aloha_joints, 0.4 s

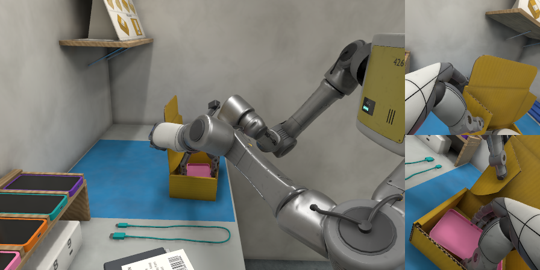R joints 30 15 -40 113 5 -97 48, 600 -63 890, 0 0 -100, 100 7 0, 70, tips 11 7 134, 24 93 135, 6 93 135, -11 93 131. L joints 45 39 -53 107 34 -33 88, 680 -23 1017, 1 -82 -57, -98 9 -15, 33, tips 13 -19 134, 24 -67 135, 7 -68 135, -11 -65 132. Torso joints 747. Base. Camera 591 745 1316, 0 -94 -34, -100 -1 3
[0.792, 0.681, -0.918, 1.869, 0.591, -0.583, 1.543, 0.32, 0.013, -0.019, 0.134, 0.024, -0.067, 0.135, 0.007, -0.068, 0.135, -0.011, -0.065, 0.132, 0.519, 0.265, -0.703, 1.970, 0.084, -1.692, 0.831, 0.68, 0.011, 0.007, 0.134, 0.024, 0.093, 0.135, 0.006, 0.093, 0.135, -0.011, 0.093, 0.131, 0.747, 0.000, 0.000, 0.000]

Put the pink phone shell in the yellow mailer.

[0.753, 0.671, -0.896, 1.884, 0.522, -0.559, 1.529, 0.11, 0.014, -0.033, 0.132, 0.024, -0.056, 0.133, 0.007, -0.061, 0.134, -0.011, -0.058, 0.132, 0.511, 0.266, -0.710, 1.962, 0.085, -1.675, 0.829, 0.53, 0.013, 0.039, 0.130, 0.024, 0.076, 0.134, 0.006, 0.084, 0.134, -0.011, 0.089, 0.131, 0.746, 0.000, 0.000, 0.000]
